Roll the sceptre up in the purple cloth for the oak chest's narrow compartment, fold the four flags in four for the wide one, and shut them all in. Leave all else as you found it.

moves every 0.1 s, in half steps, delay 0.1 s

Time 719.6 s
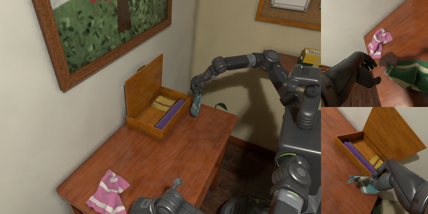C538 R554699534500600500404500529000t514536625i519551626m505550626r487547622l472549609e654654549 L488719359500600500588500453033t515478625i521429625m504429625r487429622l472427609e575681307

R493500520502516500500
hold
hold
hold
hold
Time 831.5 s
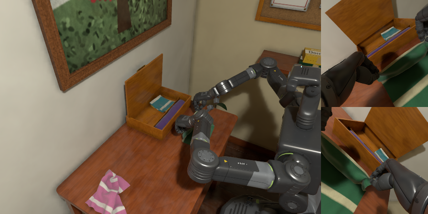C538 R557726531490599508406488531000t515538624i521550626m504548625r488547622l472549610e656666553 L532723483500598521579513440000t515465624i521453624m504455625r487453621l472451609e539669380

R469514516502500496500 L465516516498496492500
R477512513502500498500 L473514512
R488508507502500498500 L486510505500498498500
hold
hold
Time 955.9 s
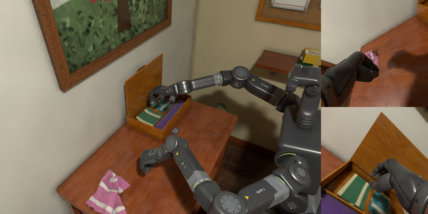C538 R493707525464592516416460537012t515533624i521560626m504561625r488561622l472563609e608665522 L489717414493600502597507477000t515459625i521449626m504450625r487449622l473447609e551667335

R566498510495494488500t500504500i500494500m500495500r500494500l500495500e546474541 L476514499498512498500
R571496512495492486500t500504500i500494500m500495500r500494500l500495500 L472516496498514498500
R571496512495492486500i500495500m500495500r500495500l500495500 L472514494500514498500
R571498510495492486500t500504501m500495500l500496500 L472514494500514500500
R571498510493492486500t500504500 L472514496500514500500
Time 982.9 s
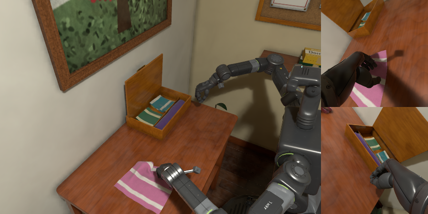C538 R563715537500600500401500510000t515541624i521551626m504549625r488551622l472553609e664661553 L512734407500600500520500402032t515477625i521430626m504430626r488429622l472427610e560678320

L500496494500532500500
L498500494500534500500
L498500494500534500500
L498500494500532500500
L500502494500532500500
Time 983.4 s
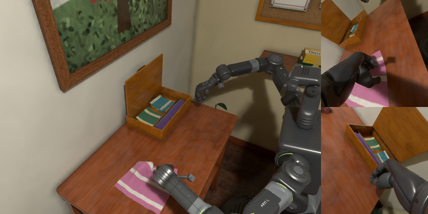C538 R563715537500600500401500510000t515541624i521551626m504549625r488551622l472553609e664661553 L511734405500600501490501400032t515477625i521430626m504430626r488429622l472427610e557678324

L500506494500532500500e483498523
L498512494498532500500
L498512496498532500500
L500512496500526500500
L500508498500518500500
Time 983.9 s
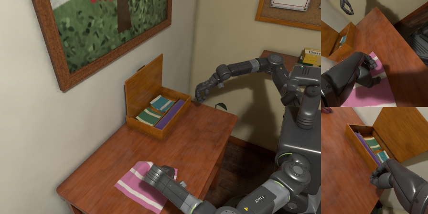C538 R563715537500600500401500510000t515541624i521551626m504549625r488551622l472553609e664661553 L510737404501600500462500408032t515477625i521430626m504430626r488429622l472427610e553679329

L502504498500510500500
hold
L502496500
hold
hold
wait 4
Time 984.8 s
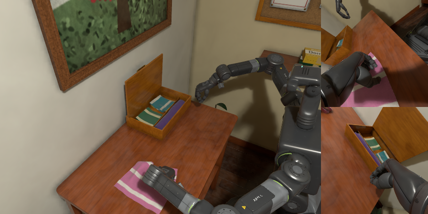C538 R563715537500600500401500510000t515541624i521551626m504549625r488551622l472553609e664661553 L510738404501600500456500410032t515477625i521430626m504430626r488429622l472427610e551680331

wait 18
L502502500
L502506500
L502512502500502500500
L502514504
L504514504500502502500
L504510502500502502500
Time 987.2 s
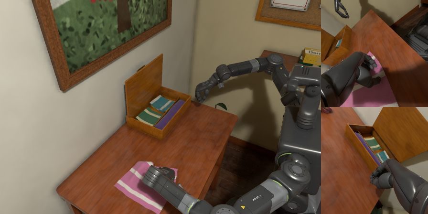C538 R563715537500600500401500510000t515541624i521551626m504549625r488551622l472553609e664661553 L510741404501600500456501410032t515477625i521430626m504430626r488429622l472427610e551681332

hold
hold
hold
hold
Lt500493500i500505500m500505500r500505500l500504500
hold
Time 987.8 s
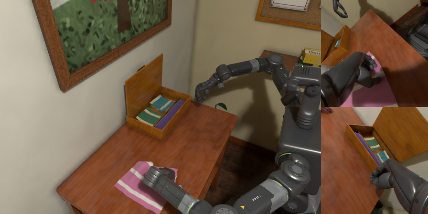C538 R563715537500600500401500510000t515541624i521551626m504549625r488551622l472553609e664661553 L511742405500600500455500411032t515477625i521430625m504430626r488429622l472427610e551681332

Li500505500m500506500r500505500l500505500
Lt500494500i500506500m500506500r500505500l500505500
Lt500495500i500505500m500506500r500505500l500506500
Lt500494500i500506500m500506500r500505500l500506500
Lt501494500i500506500m500506500r500505500l500506499
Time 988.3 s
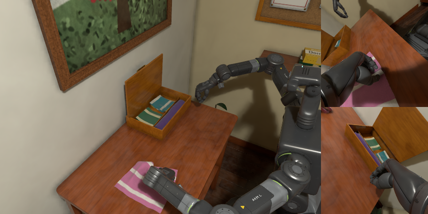C538 R564715537500600500401500510000t515541624i521551626m504549625r488551622l472553609e664661553 L511742405500600500455500411015t514469625i521438626m504439626r488438622l472436610e551681332

Lt501494500i500506500m500506500r500505500l500506500
Lt501493500i500506500m500506500r500505500l500506500
Lt500493499i500506499m500506499r500505500l500505500
Lt500493499i500506499m500506499r500505500l500506500
Lt500492499i500506499m500506499r500505500l500506500
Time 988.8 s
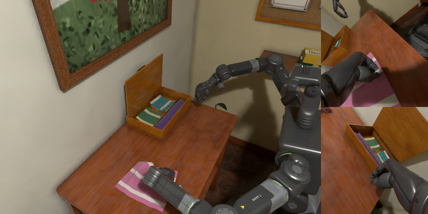C538 R563715537500600500401500510000t515541624i521551626m504549625r488551622l472553609e664661553 L511742405500600500455500411000t515462625i521446626m504447626r488445622l472444609e551681332

Lt500497499m500506499r500506500l501506500
Li500506499m500502499r500506500
Lt501490497i500505498m500503498
Lt501482494i499508497m501505497
Lt502475491i499511496m501507497
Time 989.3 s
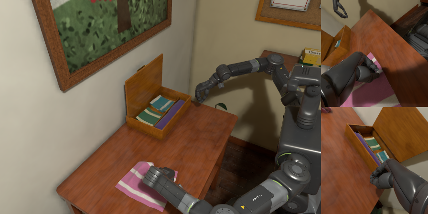C538 R564715537500600500401500510000t515541624i521551626m504549625r488551622l472553609e664661553 L511742405500600500455500411000t515463626i521448626m504449626r488453622l473451609e551681332

Lt502474490i499512495m501508496
hold
hold
hold
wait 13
L510498505500496498500
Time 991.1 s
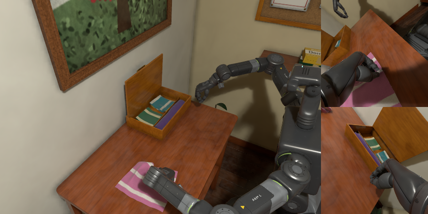C538 R564715537500600500401500510000t515541624i521551626m504549625r488551622l472553609e664661553 L511742405500600500455500411000t516462625i523448626m504448626r488453622l473451609e551681332

L519496513500492498500
L529492524500490500500
L534490530500486502500e504488492
L532490532500480500500
L530494532500476500500
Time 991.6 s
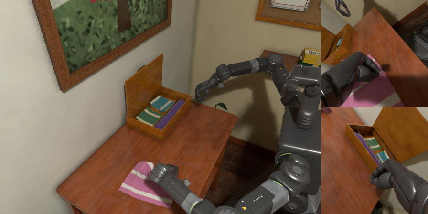C538 R563715537500600500401500510000t515541624i521551626m504549625r488551622l472553609e664661553 L516741410500600500463500407000t516461625i523448626m504448626r488453622l473451609e552680330

L530496534500476500500
L532498536500474500500
L532498540500472500500
L533498542500474500500
L531498542500474500500
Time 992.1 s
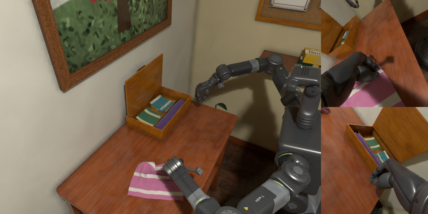C538 R563715537500600500401500510000t515541624i521551626m504549625r488551622l472553609e664662553 L524740420500600500486500401000t516461625i523448626m504448626r488453622l473451609e553678329

L531498542502474500500e493482514
L529498544502476500500
L527496546502478500500
L527500546500478500500
L523496548500476500500
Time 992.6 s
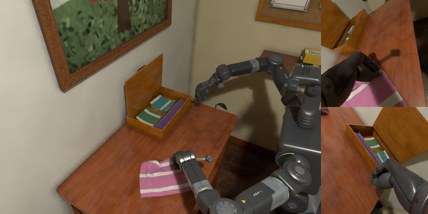C538 R564715537500600500401500510000t515541624i521551626m504549625r488551622l472553609e664661553 L531740432500600500508500400000t516461625i523448626m504448626r488453622l473451609e550674333

L523498548500478500500
L523498548500478500500
L523498548500478500500e481482547
L523496548502478500500
L523496548502478500500
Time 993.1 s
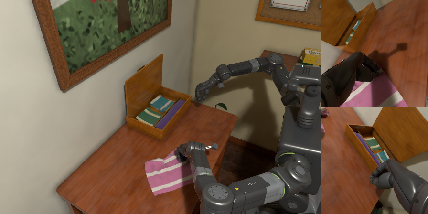C538 R563715537500600500401500510000t515541624i521551626m504549625r488551622l472553609e664661553 L537740445500600500528500404000t516461625i523448626m504448626r488453622l473451609e545671344

L523500548500476500500
L521498547500476500500
L521498545500478500500
L518498535500484500500
L514498525500488500500e494496540
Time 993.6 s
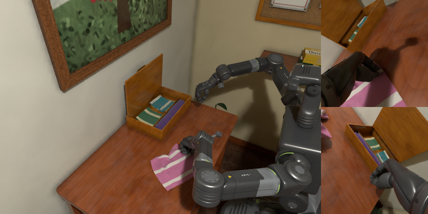C538 R563715537500600500401500510000t515541624i521551626m504549625r488551622l472553609e664661553 L542740457500600500546500411000t517461625i523448626m504448626r488453622l473451609e541671358

L509498513
hold
hold
L500498498
hold
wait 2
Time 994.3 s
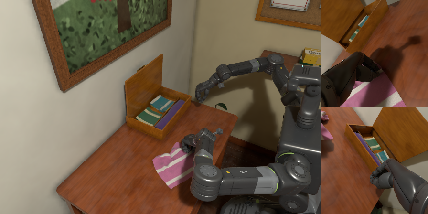C538 R564715537500600500401500510000t515541624i521551626m504549625r488551622l472553609e664661553 L544740460500600500550500413000t517461625i523448626m504448626r488453622l473451609e540670363

hold
hold
hold
hold
hold
hold
hold
hold
hold
hold
hold
hold
hold
Lt501476490
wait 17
Li497513495
hold
hold
L504498506500496500500
L505498514500494500500
L508498527500492500500
L512498537500488502500
L513498543500486502500
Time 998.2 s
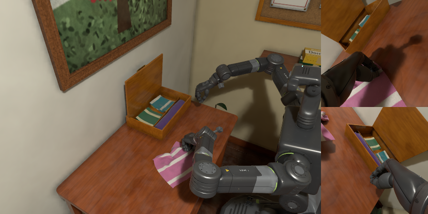C538 R564715537500600500401500510000t515541624i521551626m504549625r488551622l472553609e664661553 L544740463501600500553500415000t516461625i521447626m504448626r488453622l473451609e540671367

L513498543502488500500
L511498543502488500500
L512498541500486500500e503498556
L512498541500486500500e505496556
L513498543500488500500e507498557
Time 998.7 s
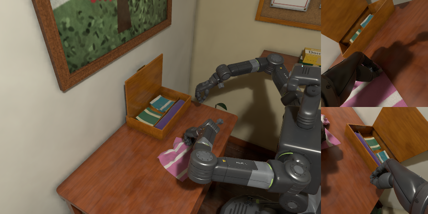C538 R564715537500600500401500510000t515541624i521551626m504549625r488551622l472553609e664661553 L547740475500600500563500422000t516461625i521447626m504448626r488453622l473451609e539671382

L514498541500488500500
L512496541500488500500
L511498543502486502500
L512498541502486502500
L514498541500488500500
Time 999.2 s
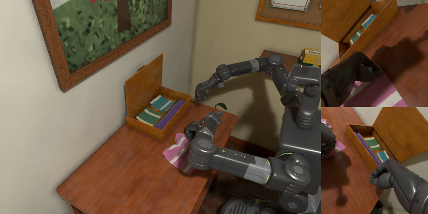C538 R564715537500600500401500510000t515541624i521551626m504549625r488551622l472553609e664661553 L550740487500600500572500430000t516461625i521447626m504448626r488453622l473451609e542672396

L512498541500488500500
L510498535500490500500e517500545
L509498525502492500500
L505498512
L502498502500498500500
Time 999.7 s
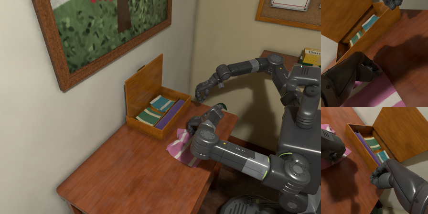C538 R564715537500600500401500510000t515541624i521551626m504549625r488551622l472553609e664661553 L553740497500600500578500438000t516461625i521447626m504448626r488453622l473451609e546673408

hold
hold
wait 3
L498498496
hold
hold
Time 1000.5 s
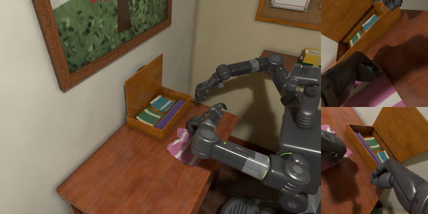C538 R564715537500600500401500510000t515541624i521551626m504549625r488551622l472553609e664661553 L553741497500600500579500438000t516460625i521447626m504448626r488453622l473451609e546673409

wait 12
Lr500499500
Lt500486494i499506497m500501498r499494500l498495501
Lt499503498i500493499m500490499r499484501l498485501
Lt499515499i500484499m500486499r499482500l499477501
Lt499518500i500482500m500487499r500482500l501481500
Li500487500m500488500r501489499l501490499
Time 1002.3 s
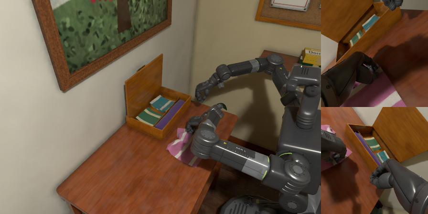C538 R564715537500600500401500510000t515541624i521551626m504549625r488551622l472553609e664661553 L553741497500600500579500438014t516467624i521438625m504438625r487438622l471434611e546673409

Lt500506500i500495500m500493500l501496498
hold
Li500501500m500499500
hold
hold
L502496498
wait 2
L500496498
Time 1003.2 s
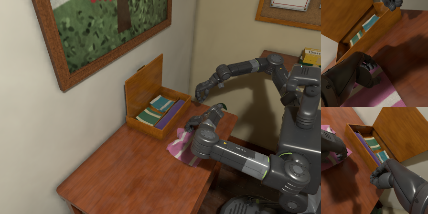C538 R564715537500600500401500510000t515541624i521551626m504549625r488551622l472553609e664661553 L553740497500600500579500438032t515477624i521430625m504429625r488429621l472427609e546673409

hold
hold
L500496496
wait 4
R502498494t501501499i500499499m500502500r500501500l500502500 L500486496
R503498490t501494500i500508501m500509501r499509500l499507501 L498474494
R501502484t500485500i501516500m500517500r500513500l499514501 L493460486
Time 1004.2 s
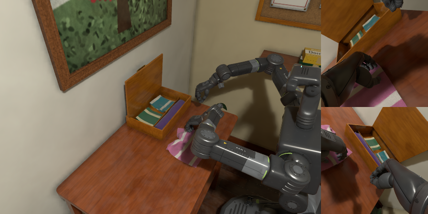C538 R564715537500600500401500510000t515541624i521551626m504550625r488551622l472553609e664661553 L553739497500600500579500438032t515477624i521430625m504429625r488429621l472427609e546672408

R499504476500502500500t500483500i501517500m500519500r500518500l500516500 L487456475
R496508468500504500500t500487500i499513499r500512500l501512499 L480466465500502500500
R494510466500506500500r500507500l501507499 L473478456500506500500e487486453
R492512463500506500500l500504500 L469486450500506500500e485488445
R492510463500506500500l500502500 L469488448500506500500e487492445
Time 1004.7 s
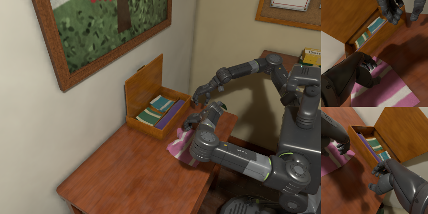C538 R563717531500600500401500513031t515524624i521570625m504570625r487570622l472571609e662661552 L549731490500600500578500437032t515477624i521430625m504429625r488429621l472427609e543668400

R492512461500506500500 L471490450500504500500e487496443
R492510461502506500500 L471488452500504500500e490496441
R492512461502506500500 L471490450500506500500e492500441
R490510461500506500500 L469488450500506500500e494500439
R490514463500506500500 L469490450500504500500e497498446
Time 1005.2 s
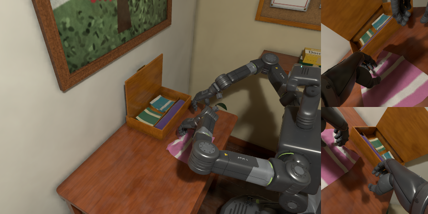C538 R561721521500600500402500519032t515523624i521571625m504571625r488570622l472573609e655659551 L540728477500600500574500433032t515477624i521430625m504429625r488429621l472427609e540666384

R490514461500506500500 L469492450500504500500
R491518457500506500500 L469500454500506500500
R489522455498506502500 L471508458502508498500
R487526453498506502500e457502485 L472514462502508498500
R487528453498506500500e453504481 L472518464502508498500
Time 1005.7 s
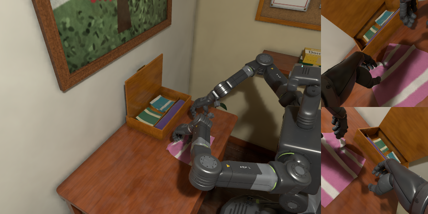C538 R558726511500600499403500524032t515523624i521571625m504571625r488570622l472573609e646659548 L532728466500600501571500429032t515477624i521430625m504429625r488429621l472427609e540667369

R485528451498508500500e451506481 L474520464502508498500
R487528453496508502500e453514481 L474518464502508498500
R490522461498506502500e465510486 L480514471502508498500
R494514474498504502500 L485508481
R499508486 L495504490500502500500
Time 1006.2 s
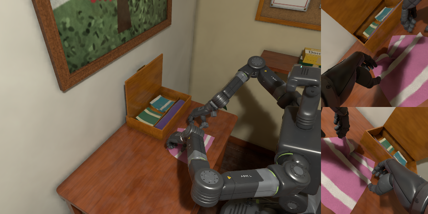C538 R554733499499600497405500530032t515523624i521571625m504571625r488570622l472573609e635661544 L525733457502600502565500424032t515477624i521430625m504429625r488429621l472427609e541672358

R500500496
L502498500
hold
hold
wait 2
L504498502
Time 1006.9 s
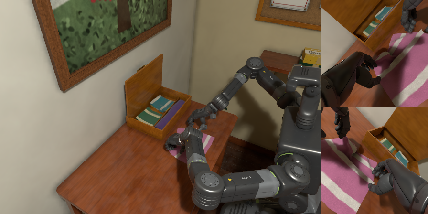C538 R553735497499600496405500531032t515523624i521571625m504571625r488570622l472573609e633662543 L524734456503600502564500424032t515477624i521430625m504429625r488429621l472427609e541672357

hold
hold
hold
R502500500t500505500i500496500m500495500r500495500l500495500 L502500500
R500504500500502500500 L502504500
R500508502i500496500m500495500l500495500 L500510502500498500500
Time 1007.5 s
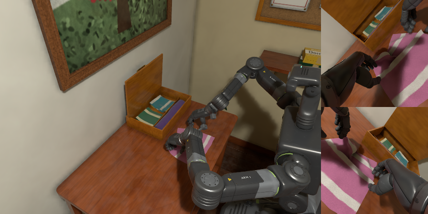C538 R553735497499600496405500531031t515524624i521570625m504570625r488570622l472572609e633662543 L524734456503600502565500424032t515477624i521430625m504429625r488429621l472427609e541672357

R500510502500502500500t500501500i500499500m500499500 L500512502500496500500e500498508
R502510502500504500500t500508498i500496499m500498499 L500512504e499500510
R502510500t500501500i500499500m500499500 L502512504500498500500
R500510500500502500500t500508498i500496499m500497499 L502514502500498500500
R500504502500502500500t500497501i500500501m500500501 L500506500
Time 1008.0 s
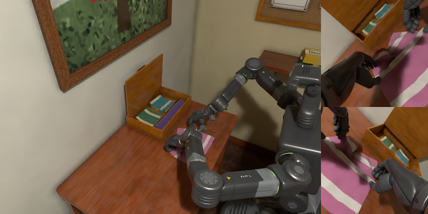C538 R553738498499600496406500533018t515532623i521565625m504565625r488566622l472567609e632663543 L524738457503600502566500425032t515477624i521430625m504429625r488429621l472427609e540673359

Rt500502500i500499500m500499500 L500502500500498500500
R502498500t500495502i500501501m500501501
Rt500497501
Rm500501500
hold
R502502500
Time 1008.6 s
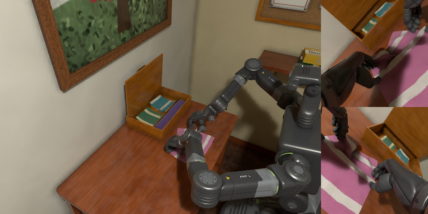C538 R553738498499600496406500534020t515529625i521565626m504565626r488566622l472567609e632664543 L524739457503600502567500426032t515477624i521430625m504429625r488429621l472427609e540674360

R502504500 L502502500
R502506500 L502506500
R502508498 L502508498
R502510498 L502508498
R502510498 L502508498
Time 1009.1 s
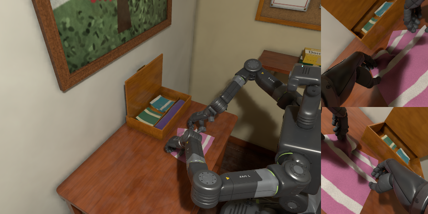C538 R553740498499600496406500534021t515529625i521565626m504565625r488566622l472567609e631665543 L524740457503600502567500426032t515477624i521430625m504429625r488429621l472427609e540675360

R502508500 L502506500
R502506500 L502502500
L502502500
hold
Lm500500501
